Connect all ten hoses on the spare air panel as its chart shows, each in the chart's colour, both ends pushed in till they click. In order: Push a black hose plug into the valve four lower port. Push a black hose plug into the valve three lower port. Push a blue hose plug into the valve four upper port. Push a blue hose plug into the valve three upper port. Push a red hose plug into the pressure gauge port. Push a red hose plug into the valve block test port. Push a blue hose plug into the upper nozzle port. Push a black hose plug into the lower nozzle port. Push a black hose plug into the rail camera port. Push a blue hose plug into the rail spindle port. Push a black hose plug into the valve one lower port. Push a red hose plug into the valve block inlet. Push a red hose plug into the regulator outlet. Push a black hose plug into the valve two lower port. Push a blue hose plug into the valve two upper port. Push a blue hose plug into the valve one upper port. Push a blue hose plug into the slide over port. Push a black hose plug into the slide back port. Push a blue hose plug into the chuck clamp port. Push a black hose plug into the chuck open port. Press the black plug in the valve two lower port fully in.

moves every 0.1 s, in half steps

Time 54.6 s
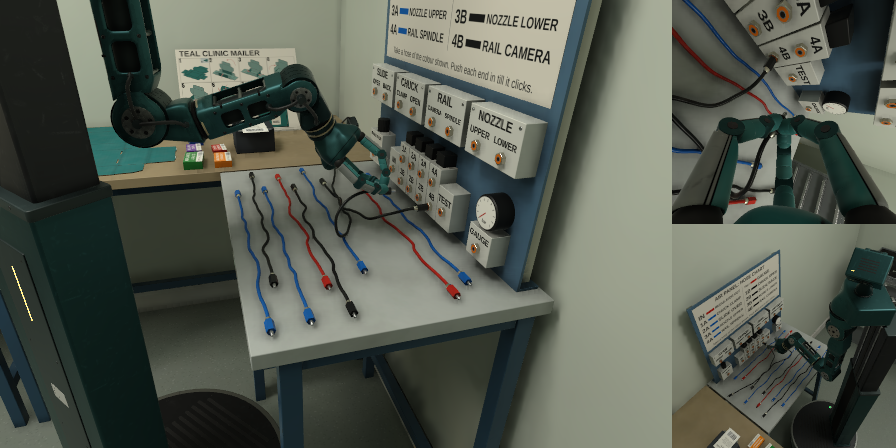C527 R520585453578560483528442423000t500489650i500500645m490506651e416551440

R516508568495464504500t500520487m527485478
R520518570495470504500t500519488m526485479
R526528568497476502500t500519489i485491487m525486480
R533540550498486501500t500520487i483490485m527485478
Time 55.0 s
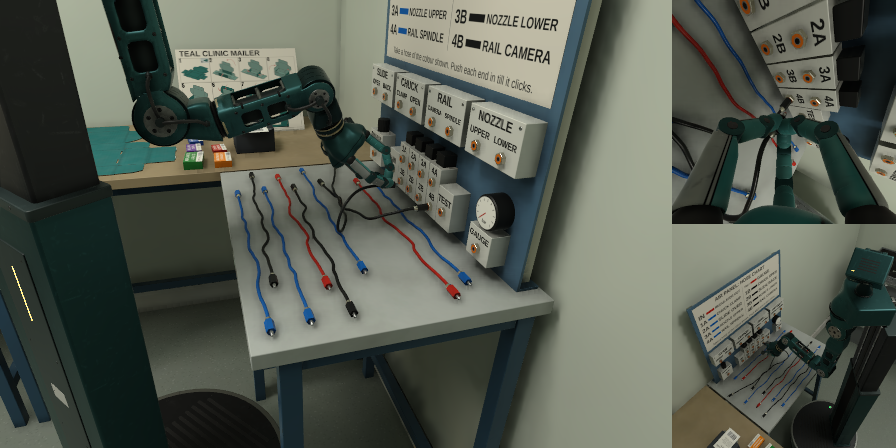C527 R525589468579562498545441433000t500489650i500500646m490506651e423551442

R537548530t500523485i480489482m530483474
R536544515t500526482i477487478m533481470
R530534510t500527481i476486476m534480468
R518518504
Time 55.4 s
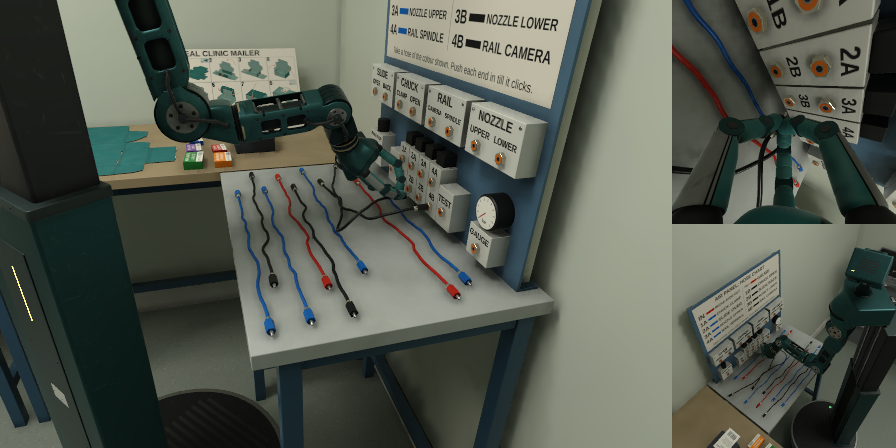C527 R532597473579562500547441434000t500489650i500500645m490506651e431550444

R507506502t500525483i478487479m532481471
Rt500520488i484491486m526485479
Rt500518489i485491487m525486480
hold
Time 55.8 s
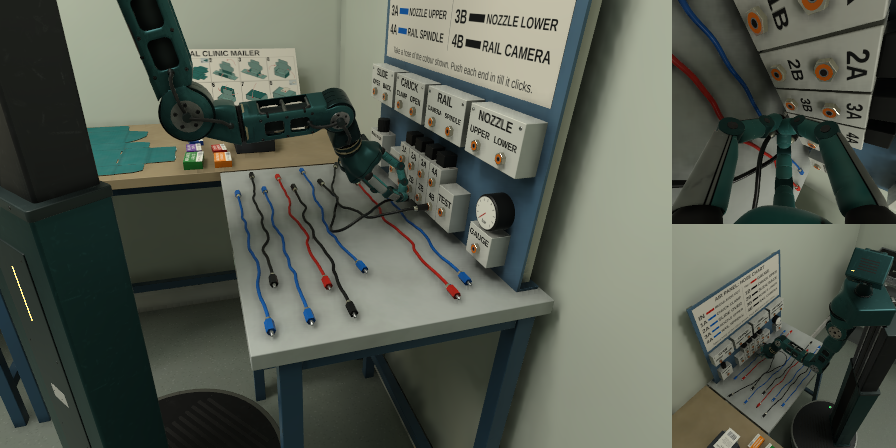C527 R533598473579562500547441434000t500489650i500500645m490506651e432550445

hold
R508502504500508503500
R516504508500516503500
R519502508500514503500
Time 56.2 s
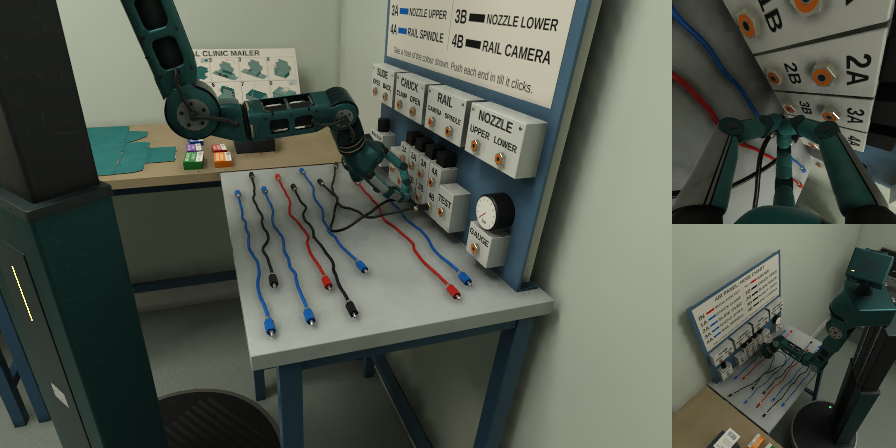C527 R535599474578563494543441431000t500489650i500500645m490506651e434549446

R515500506
R512500503
R512498503
R518498504t500522486i482490484m528484476
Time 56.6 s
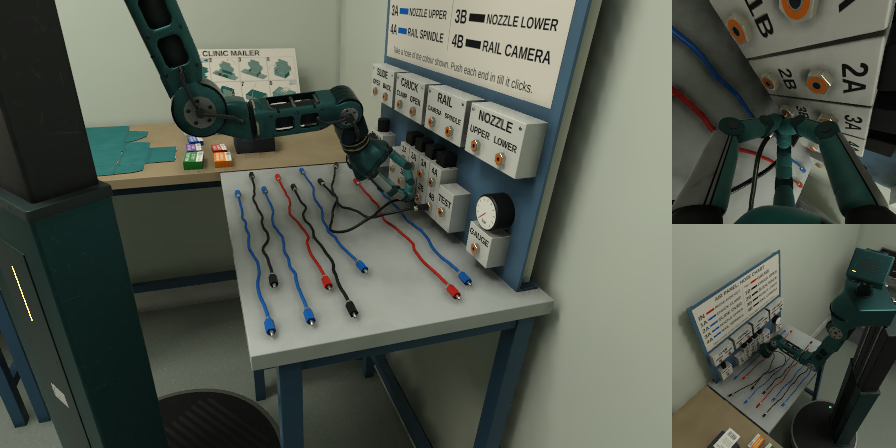C527 R537599474577564493542441431000t500489650i500500645m490506651e437548447

R520498507t500524484i479488480m531482472
R519498506t500527481i476486476m534480467
hold
hold
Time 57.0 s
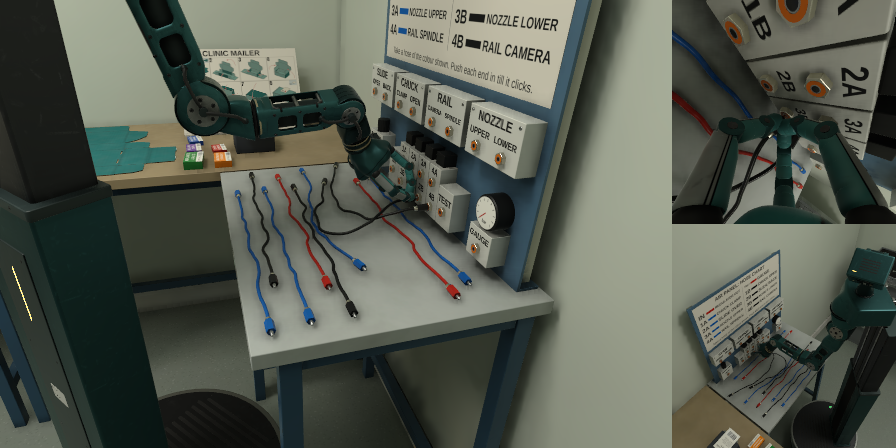C527 R537599474576564493543442431000t500489650i500500645m490506651e438548447

hold
R510500503i477487477m534481468
R507500502t500519488i485491487m526485479
R506502501t500503498i503502501m508495494
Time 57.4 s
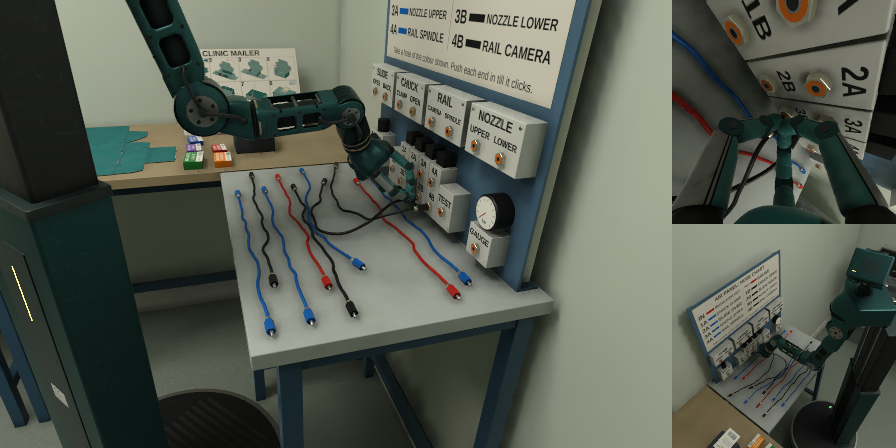C527 R537599474577564493543441431000t500489650i500500645m490506651e438548447

Rt500491502i517510507m494504501
Rt500489503i518510507m491505502
R502502499500498497500t500489503m490506502
R499502498502494486500t500495502i511506504m492504502
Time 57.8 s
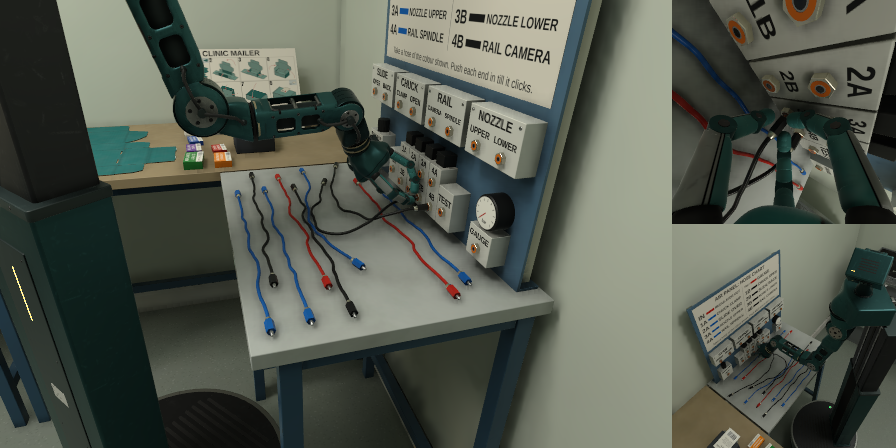C527 R537600474578562494542441431022t500478653i512507650m481511652e437548447

R499502496506488475500t500499500i510506503m498501500
R496504495507484470500t500501500i510506503m501499500
R495506494507484470500i508505502
R494508495507484470500
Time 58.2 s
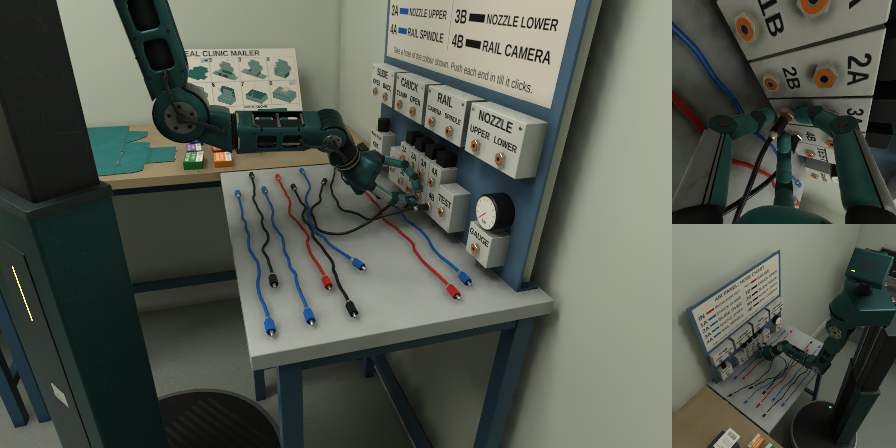C527 R537600474589545506537436433029t500478653i521512653m481511652e430550444

R494510495507484470500
R494510495507484470500i498499500
R494510495506484471500i496498499
R492510496506484471500
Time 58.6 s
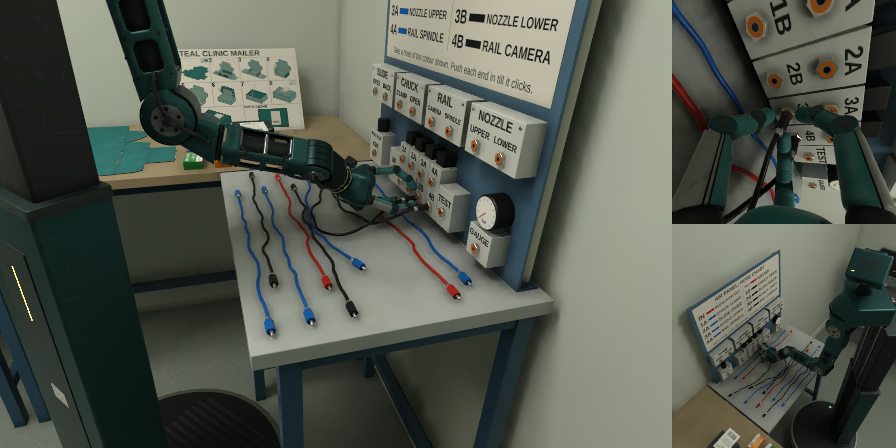C527 R536602473595525518530432433028t500478653i520512653m481511652e426551442

R495508496506486471500
R498504497503492480500
R499502498501496492500
R500500500
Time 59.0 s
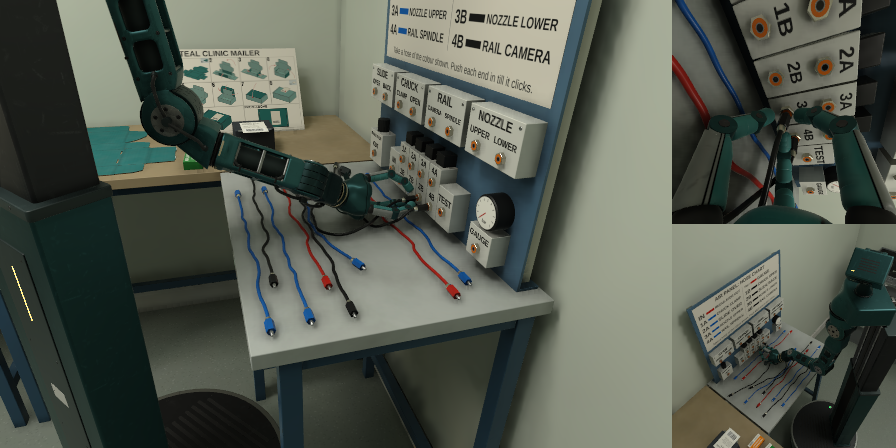C527 R535602473596513523526430433027t500478653i519511653m482511652e426551441

Rt500504500i497498500m502499500
Rt500506500i495497500m504498500
Rt500506500m504498500
Rt500506500i495497500m504498500
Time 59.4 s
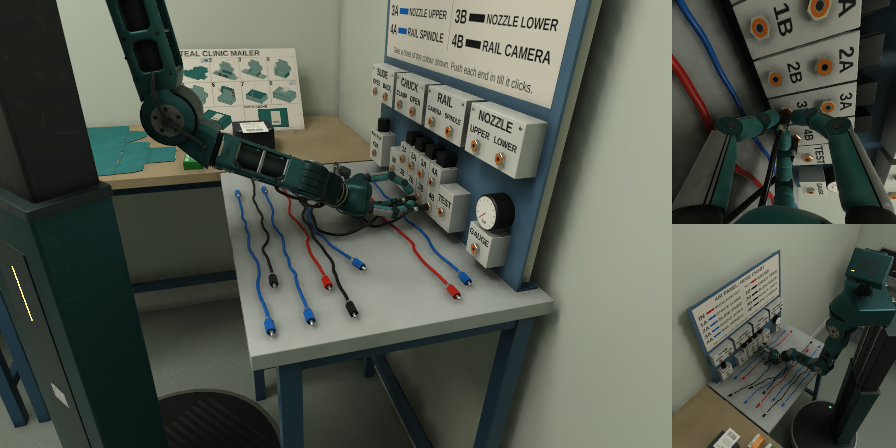C527 R535602473596513523526430433017t500484653i515509653m485509652e426551441

Rt500506500i495497500m504498500
Rt500506500i495497500m504498500
Rt500501500i495497500m501500500
Rt500504499i497498499m503498499
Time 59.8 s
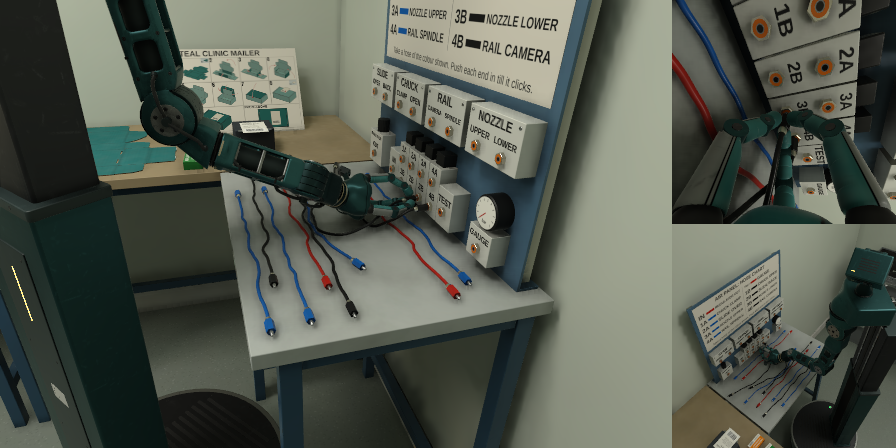C527 R535602473596513524526430433011t500487654i511506654m486508653e426551441

Rt500517491i482490488m519489489
Rt500528482i469482474m532482475
hold
hold
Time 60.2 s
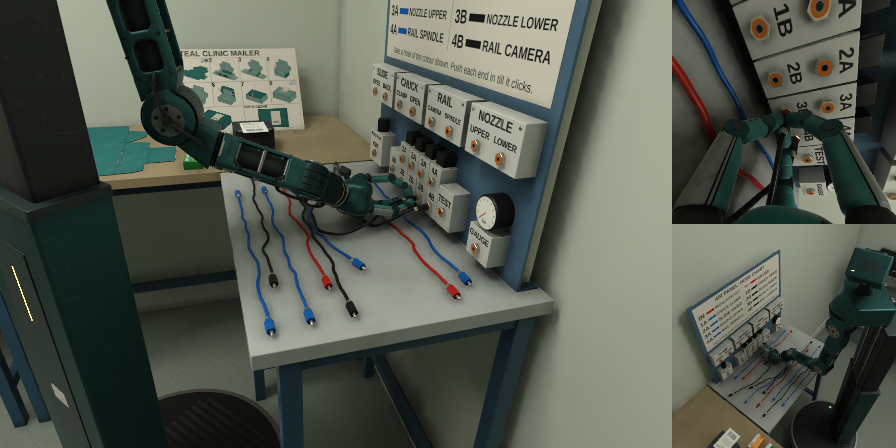C527 R535602473596513524526430433006t500490653i509505652m488507652e427551441

Ri471483476m530483477
hold
hold
R501502502498508504500
R504500505499514506500
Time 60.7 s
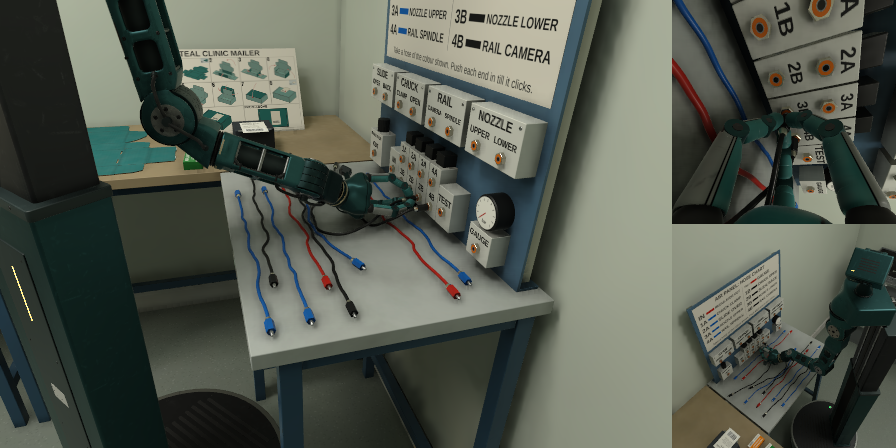C527 R535602473597515520525430433006t500490653i509505652m488507652e426551442

R508498507t500527482i469482474m532482474
R516498505t500530480i466480470m535480470
R525500506t500532476i463479465m538478465
R532498509t500534475i462478463m539478463
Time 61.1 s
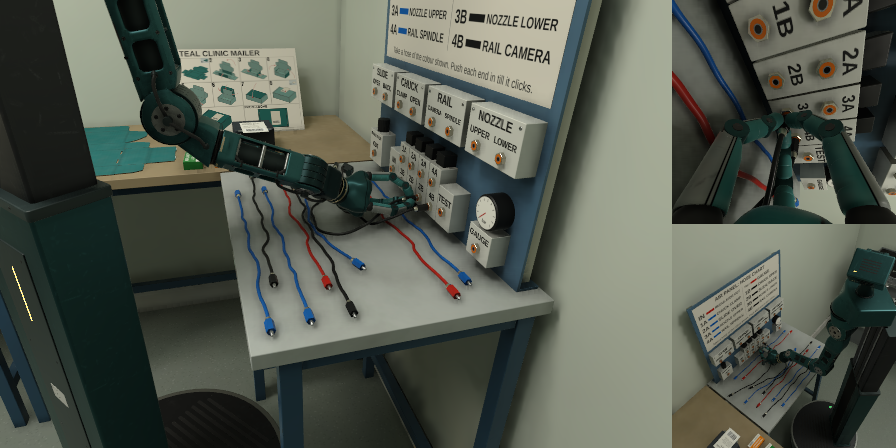C527 R536602474597515518523430432006t500490652i509505652m488507652e427550442

R536498508
R539498508m539478464
hold
hold
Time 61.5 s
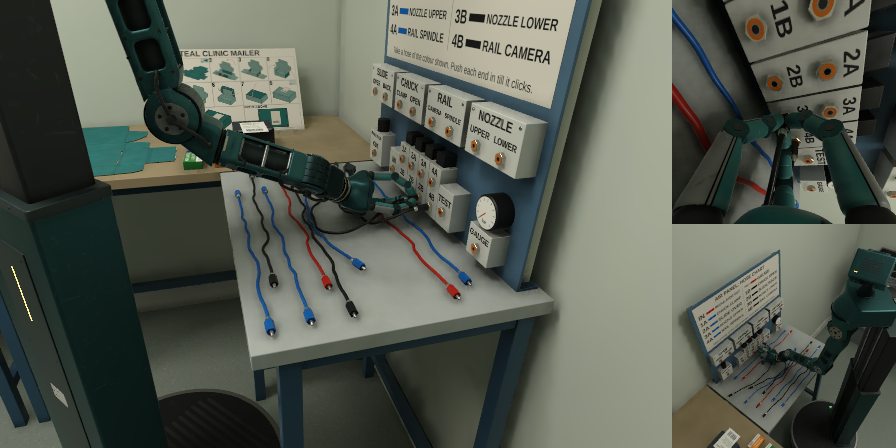C527 R537602474597516518523430432006t500491652i509505651m488507652e429550442

hold
hold
R521500504
R508498501
R502500499
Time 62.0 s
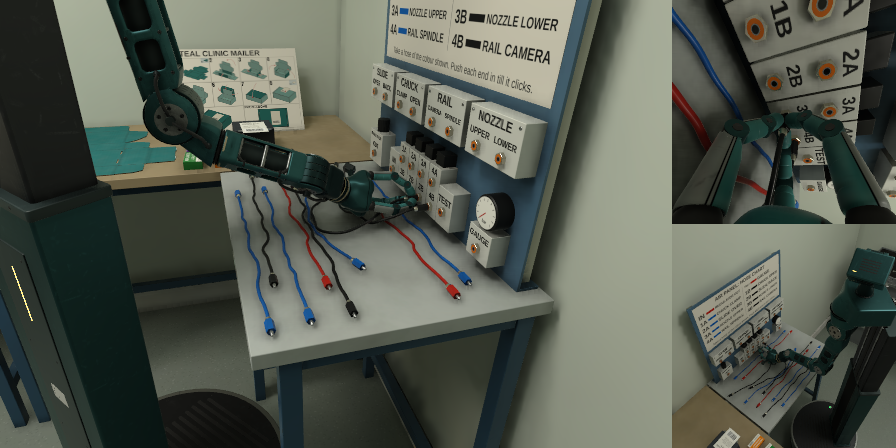C527 R537602474597515518523430432006t500490652i509505652m488507652e428550442

R496500498
R493500498
Rt500532477i464479466m537479467
Rm537478466
Rt500534475i462478463m539478464
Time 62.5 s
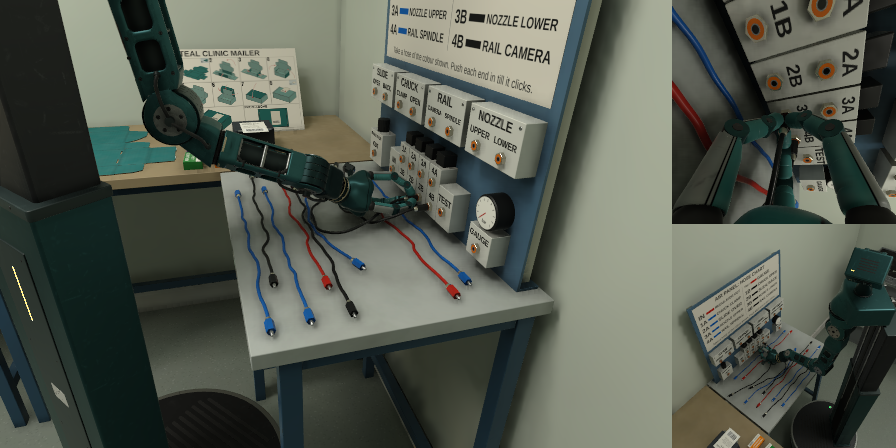C527 R537602474597515518523430432006t500490652i509505652m488507652e426551442

R496500498t500533476i463478464
R497500500t500524484i472484476m530483476
R500500500500502500500t500504495i492495493m510494493
Rt500489500i508505500m494503500
Rt500487500i511506501m491505500
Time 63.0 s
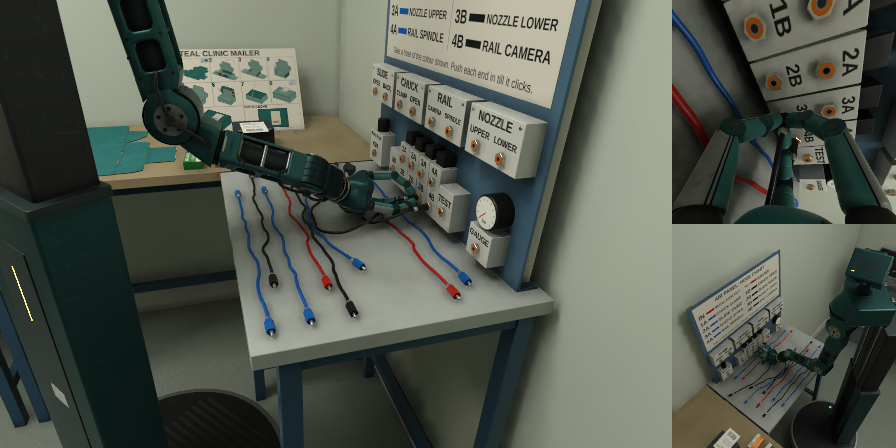C527 R537602474597515517523430432010t500487651i511506651m487507651e427550442

Rt500487501i512507502m491505501
R496500501t500497500i504503501
R479494496t500499500i502501500m494503501
R460484490
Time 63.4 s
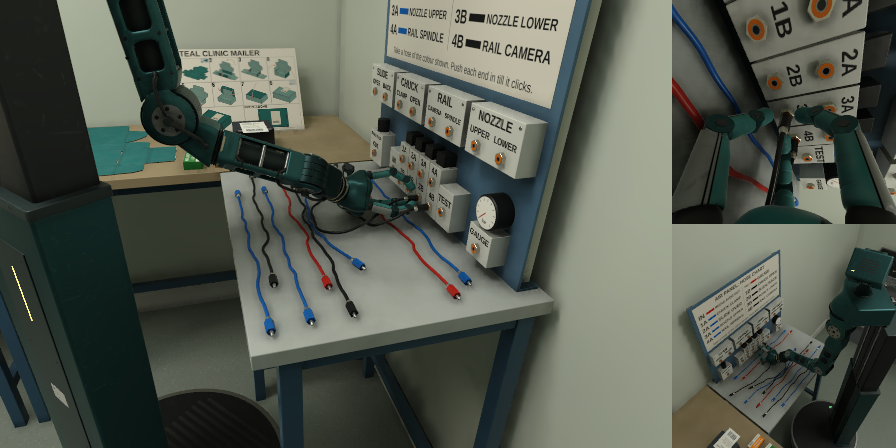C527 R535602474597515517523430432031t500477652i520512653m479512652e425551442

R442470486
R432456486501504502500m501499500
R431444482506516505500m503498500
R442436473510528507500
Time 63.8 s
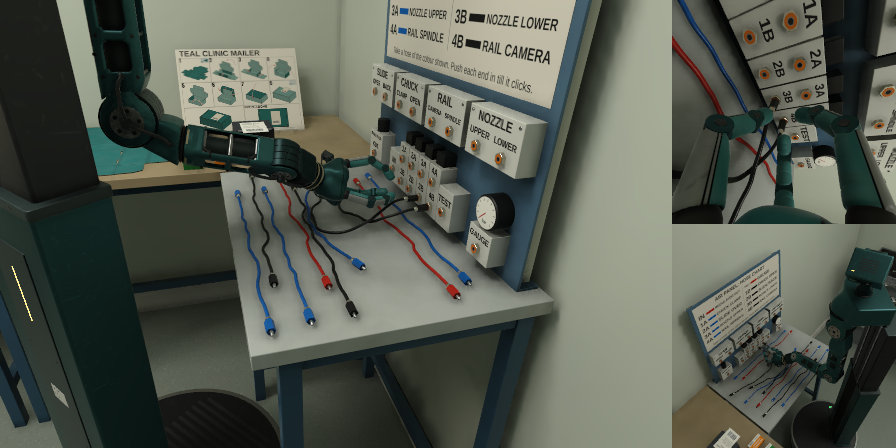C527 R522593470598518513521432430032t500476652i521512652m478513653e408551439

R473446450512534509500
R504462429513536510500
R530478417514536512500
R544486415514536512500
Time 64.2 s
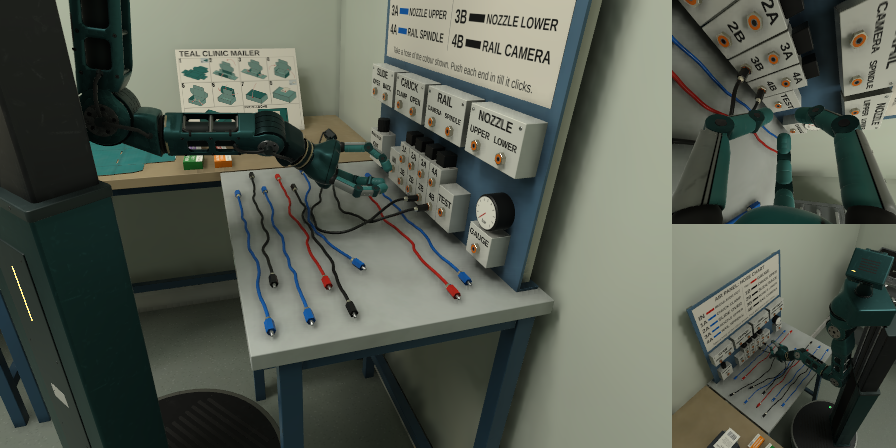C527 R520585457596525491508440421031t500476652i521512652m479512653e402550438

R549494416513536510500
R549500418513536510500
R550508420514536512500
R550516420512536513500
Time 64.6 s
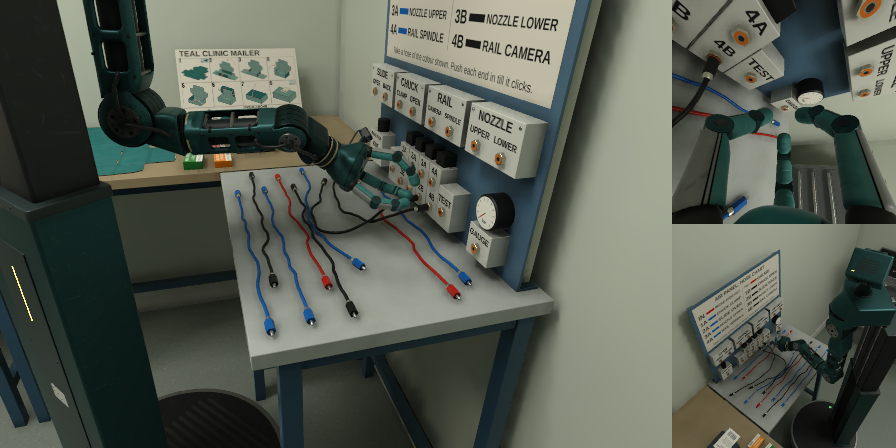C527 R531585439589535470492448415031t500476652i521512652m479512653e412551440

R550524423511536512500
R552530426511536512500
R555534434514536512500
R560538443514536512500
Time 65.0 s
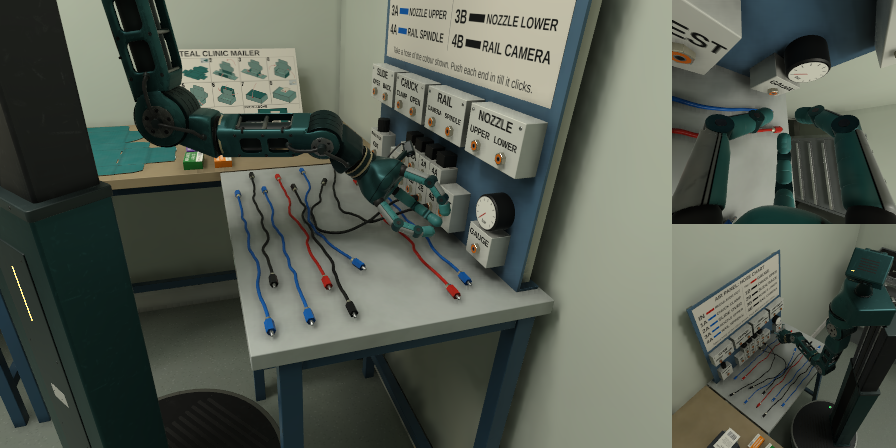C527 R541591422575545452474454415031t500476652i521512652m479512653e427550439

R559542458512534513500
R556540471512534513500
R550534483511530512500
R541528492509526508500
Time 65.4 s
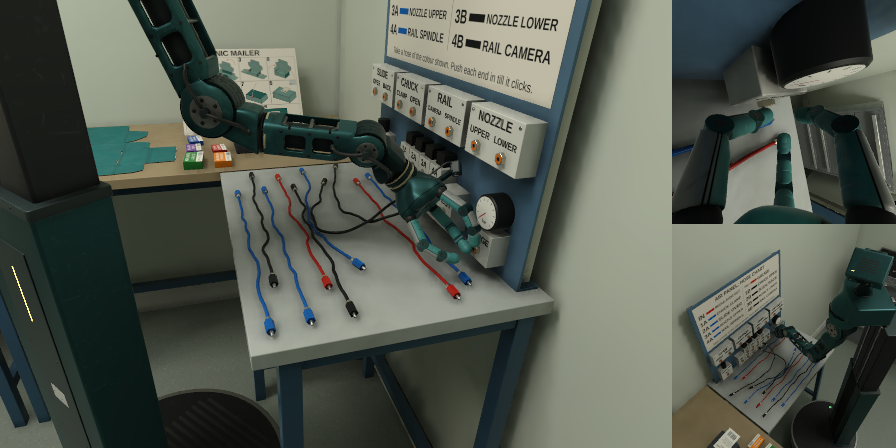C527 R552600415558556440457458420030t500478652i521512652m479512653e447545439

R525516496506516505500
R517502500t500492503
R516498498502502499500t500489505
Rt500487505
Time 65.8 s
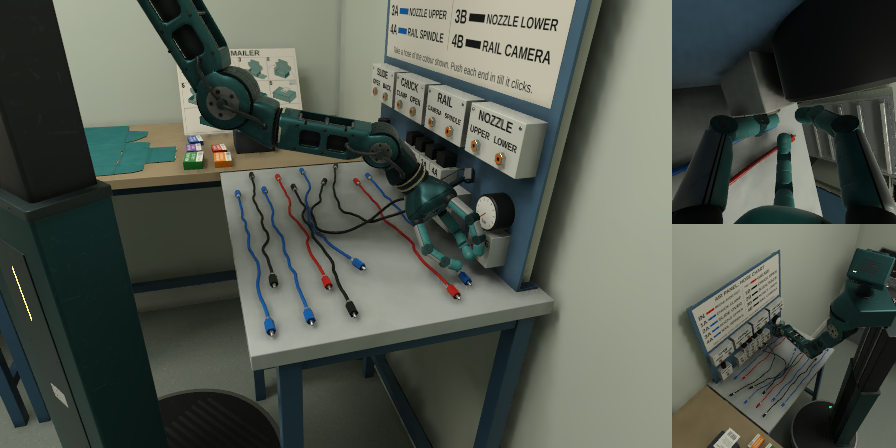C527 R553602415552559438453460421026t500484649i521512652m479512653e453543439

Rt500486506
Rt500484506
R516502498t500483506
R508514491t500482505
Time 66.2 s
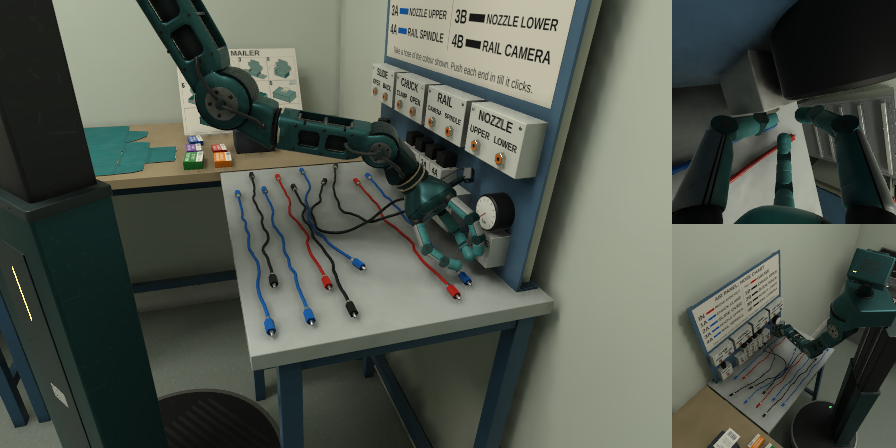C527 R553602414552560439453460421027t500482651i521512652m479512653e452543439

R502526486t500482505
R499530488t500488502
R499528496t500503500i498499500m503498500
R500518500t500516498i493496500m508495500
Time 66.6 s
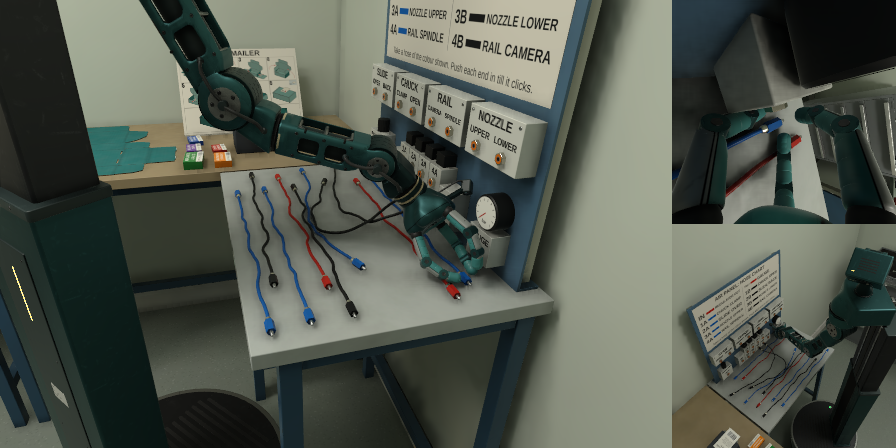C527 R553608412552559439453460421036t500468655i520512652m480512653e453543438

R500512500t500512497i497498499m503498499
R500510500t500514494i487493494m513492494
R501506502t500522488i474485484m526485483
R500506500t500530482i465480472m535480471
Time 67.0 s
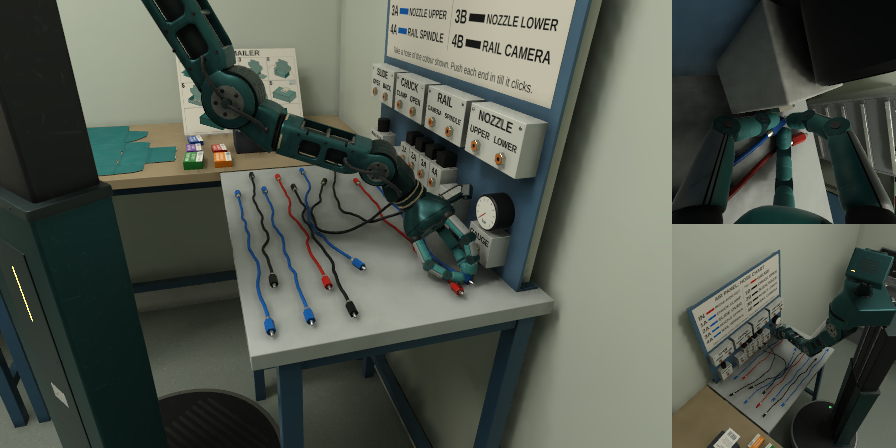C527 R553609412552559438452460422004t500486650i506503646m490506650e454542438

R500506500t500527482i473484476m534481469
Rt500526483i478488480m534480468
hold
hold
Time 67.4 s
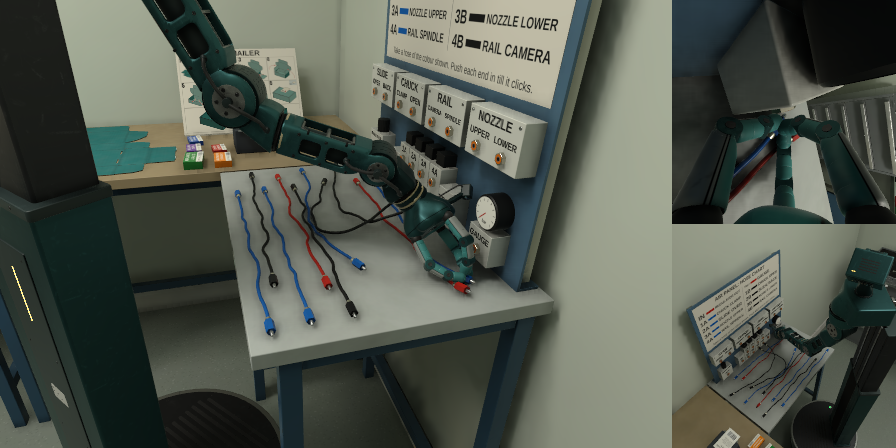C527 R553610412552559438452460422000t500489649i500500644m490506650e455542438

Rm535480467
hold
R497502500
R497498500
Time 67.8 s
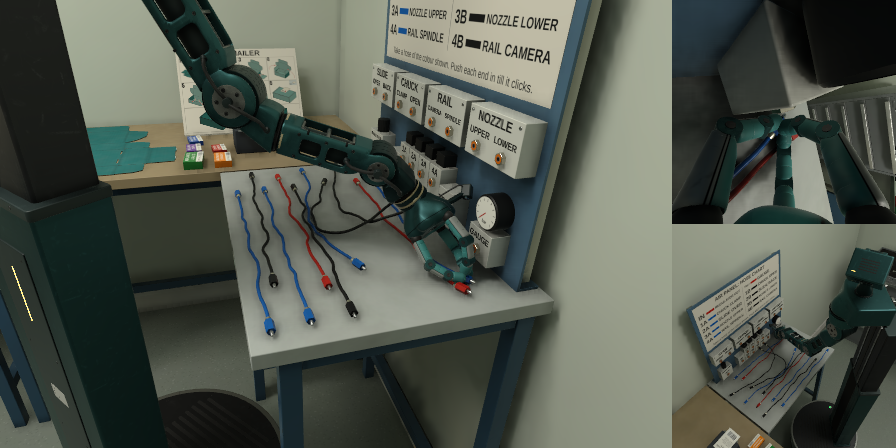C527 R553609412552559438452460422000t500489649i500500644m490506651e454542438

R497496500
R500496500
R500500500
R500506500
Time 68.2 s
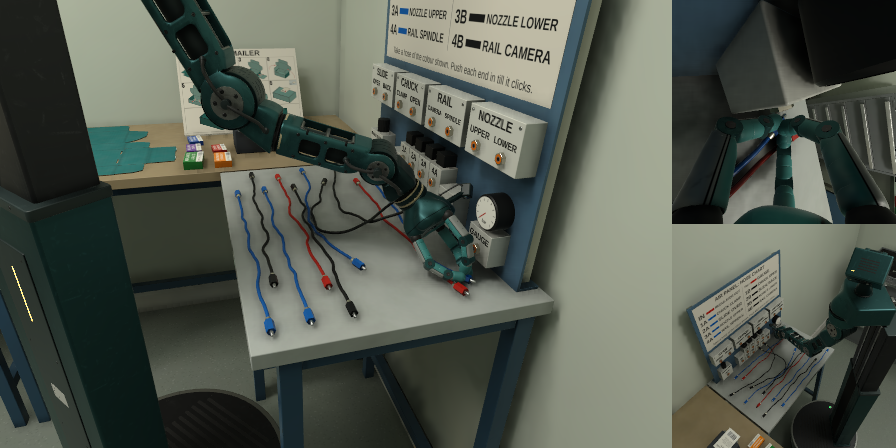C527 R553609412552559438452460422000t500489649i500500644m490506651e454542438

R500510500
R500512500
R500514500
hold
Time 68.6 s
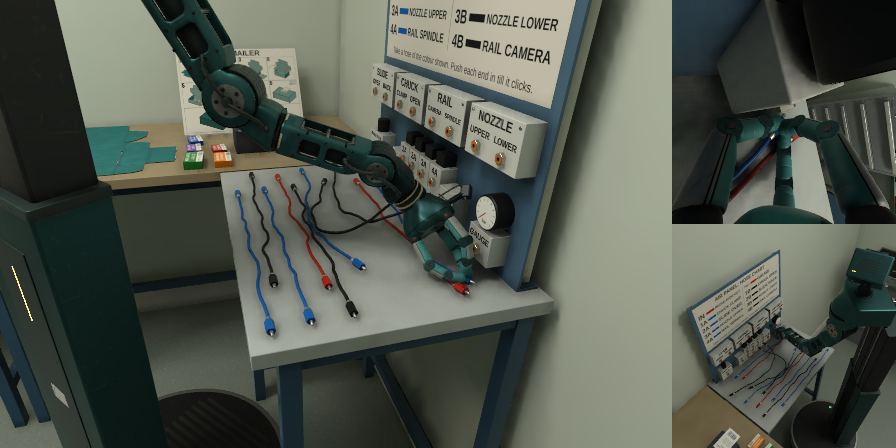C527 R553610412552558438452460422000t500489649i500500644m490506651e455542438

hold
hold
R498510501
R498506501
R496496501
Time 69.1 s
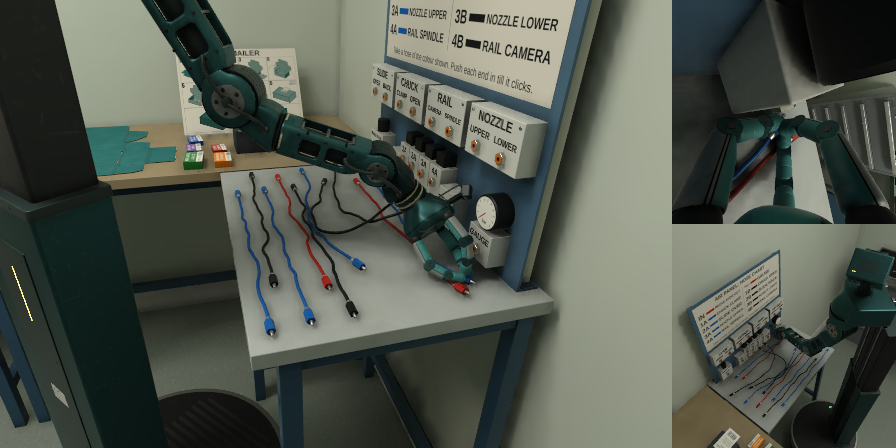C527 R553610412552559438452460422000t500489649i500500644m490506651e454542438

R493482500500496500500
R480466500500482500500
R464454502501470502500
R445450504501462502500
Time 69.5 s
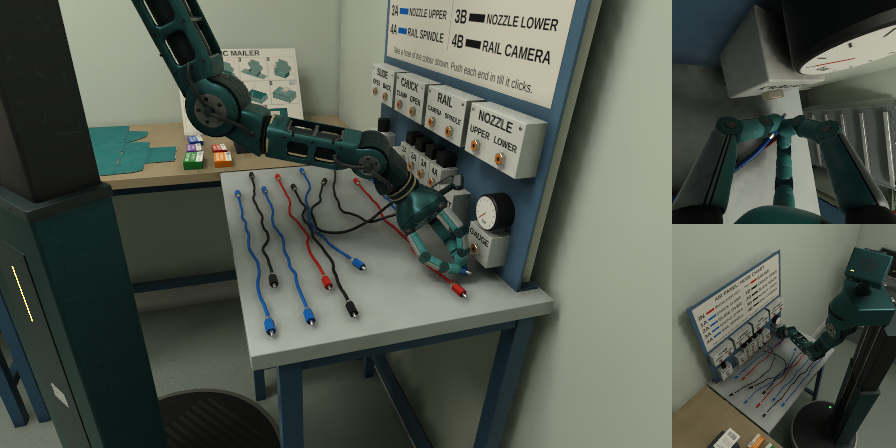C527 R549604413558560445462460417000t500489649i500500644m490506651e445546437

R435450506500460500500
R426456508500460500500
R426460511501462502500
R428460517500462503500
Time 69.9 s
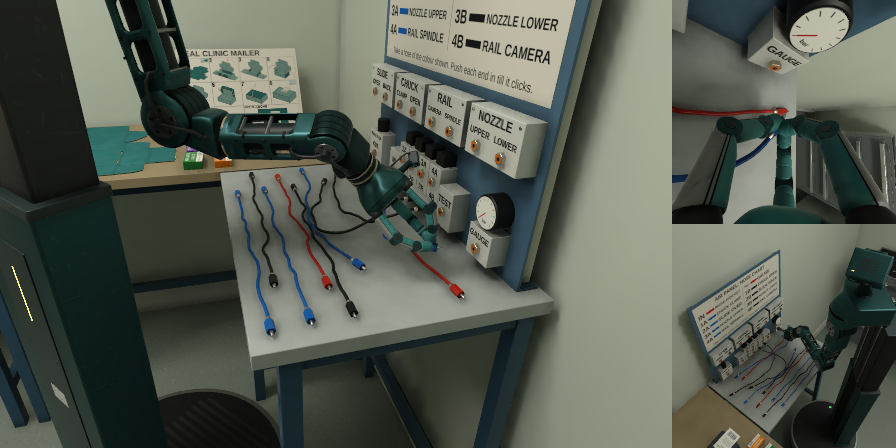C527 R535594415571560464487460409000t500489649i500500644m490506651e428550437

R434454525500460503500
R446448535500460503500
R462444546501462502500
R483446558501462502500
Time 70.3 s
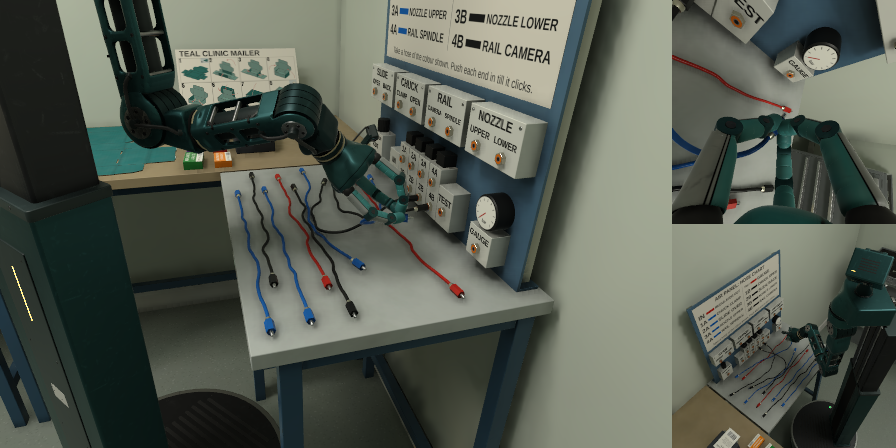C527 R523584423578561485514460409000t500489649i500500644m490506651e420551439

R501448564500460503500
R512454569500460503500
R512462573500460503500
R513474578501460502500
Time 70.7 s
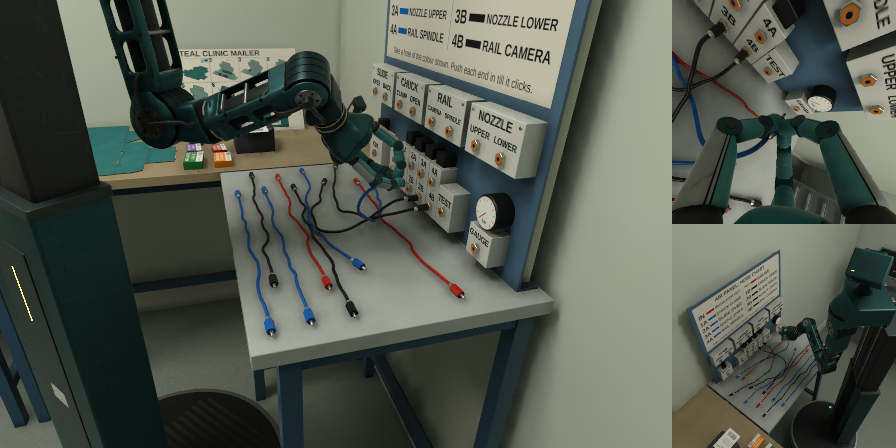C527 R524574438578562507539460417000t500489649i500500644m490506651e426551437

R514486582501462502500
R520504580501468502500
R526522575501476502500
R534540555501486502500
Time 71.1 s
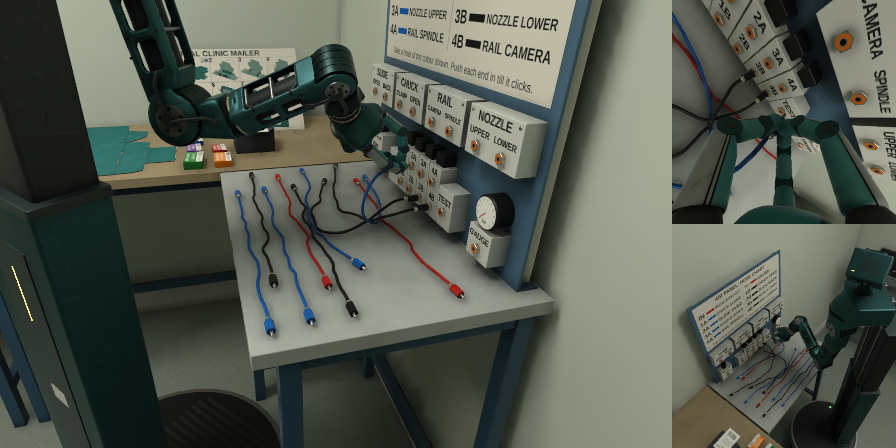C527 R528574455574563525557461428000t500489649i500500644m490506651e433549438

R538550531
R536546515
R532534509
R518520504
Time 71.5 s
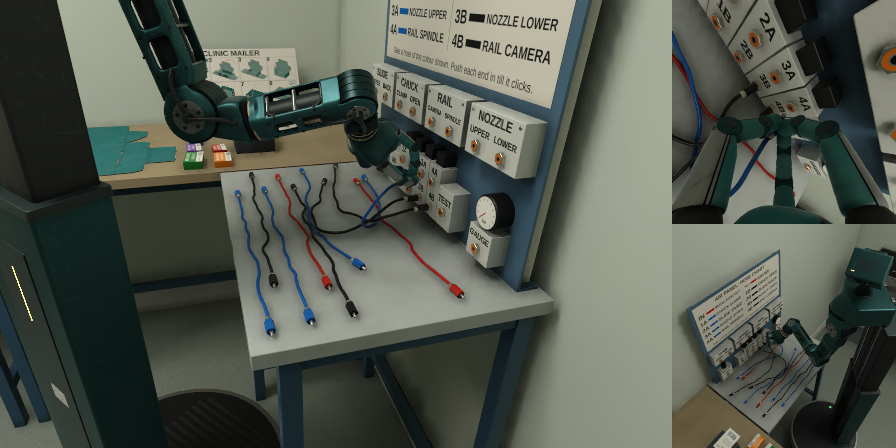C527 R536584460573563527559462429000t500489649i500500644m490506651e439548438

hold
R500502500
R500500500
hold
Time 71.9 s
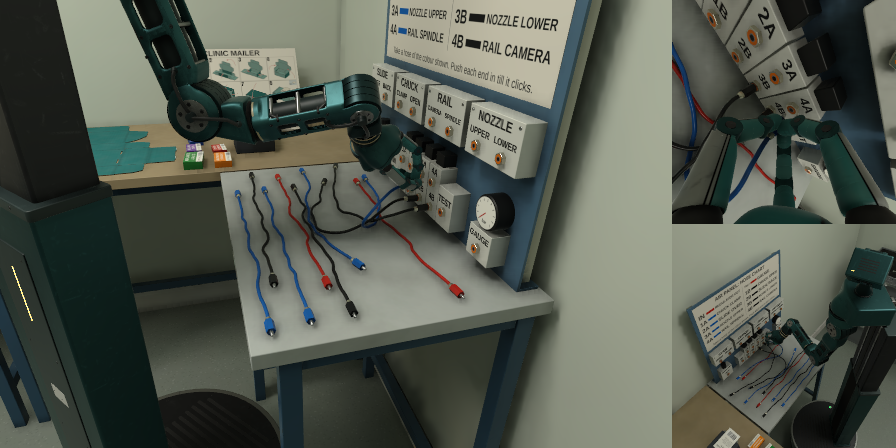C527 R537585460573563527559462429000t500489649i500500644m490506651e440548438

hold
R505500504498510504500
R509500506498522507500
R512500506497526510500
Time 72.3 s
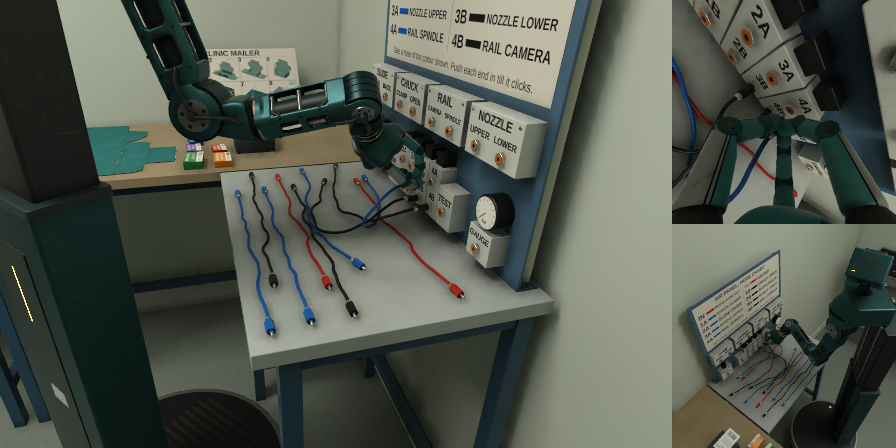C527 R538585460573565521555462425000t500489649i500500644m490506651e440548439

R512502506497524510500
R514500505499516506500
R511500504
R511500502
